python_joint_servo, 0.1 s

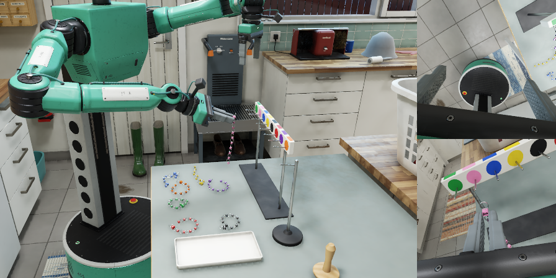R joints 73 52 -87 106 38 -20 -123, 694 -132 215, 70 61 -38, 57 -79 -22, 7. L joints 105 23 -91 78 -78 98 -124, 652 99 359, 0 0 -100, 0 -100 0, 110. Torso joints 717. Camera 1166 -1087 640, -45 78 -42, 87 50 1
right.servo_j([1.273, 0.899, -1.515, 1.847, 0.666, -0.357, -2.154])
right.gripper.move(0.007)
left.servo_j([1.828, 0.402, -1.586, 1.370, -1.356, 1.702, -2.160])
left.gripper.move(0.110)
torso.move(0.717)

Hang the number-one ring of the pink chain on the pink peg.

right.servo_j([1.196, 0.846, -1.452, 1.814, 0.458, -0.332, -2.181])
right.gripper.move(0.008)
